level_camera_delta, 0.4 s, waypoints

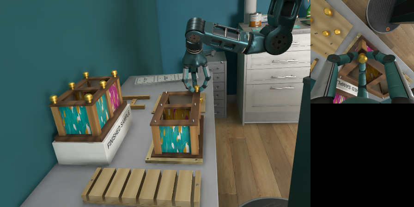R 121 370 955, 0 100 0, 0 0 -100, 23, tips 0 -21 152, 18 10 152, -15 9 152. Base. Camera 525, -4 40 91, 99 11 0

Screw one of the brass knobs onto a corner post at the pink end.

R502500500499400500492t500505498i493495496m505496497 B500500500
